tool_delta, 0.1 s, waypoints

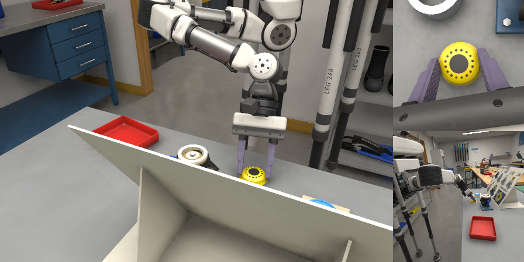R 114 439 531, -14 84 -52, -96 1 26, 50. Camera 462, -1 53 85, 100 3 0

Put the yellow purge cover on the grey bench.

R499500501500500500515
